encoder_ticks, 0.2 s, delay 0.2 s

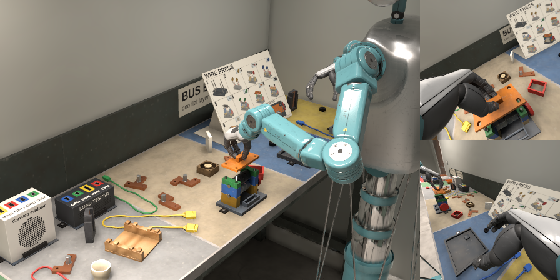R joints 1 32 2 126 72 -83 9, 333 -173 192, -29 50 -82, 87 50 0, 72, tips 15 3 124, 24 90 126, 7 90 125. L joints -36 49 32 129 63 -58 18, 324 376 167, 2 -28 -96, -100 -2 -1, 8, tips 15 -35 124, 24 -58 126, 6 -58 125. Torso joints 431. Base. Camera -578 1691 1002, 55 -71 -44, -79 -62 1
2062,2414,2069,3483,2868,1106,2149,72,15,3,124,24,90,126,7,90,125,1637,2609,2412,3520,2760,1383,2252,8,15,-35,124,24,-58,126,6,-58,125,431,0,0,2048

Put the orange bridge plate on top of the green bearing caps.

2061,2415,2070,3483,2868,1106,2149,73,15,3,124,24,91,126,7,90,125,1635,2597,2388,3504,2745,1405,2236,0,20,-60,114,21,-44,120,5,-48,120,431,0,0,2048
